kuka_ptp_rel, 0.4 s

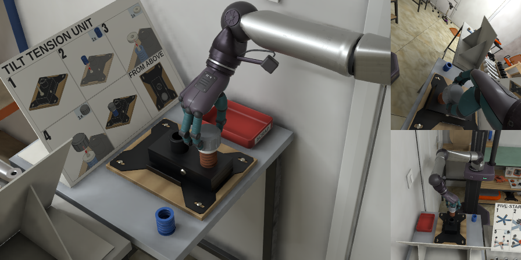R joints 55 76 81 60 -37 83 -83, 604 -144 131, 1 -1 -100, 10 99 -1, 46, tips 16 16 124, 24 77 125, 6 77 125, -10 42 56, -22 41 51. Torso joints 641. Camera 52 450 819, 54 -55 -64, -74 -67 -6

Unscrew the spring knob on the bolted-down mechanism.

PTP_REL {A1 -0.09, A2 -0.01, A3 -0.12, A4 -0.23, A5 0.25, A6 0.35, A7 -0.63}
GRIP(31.6)
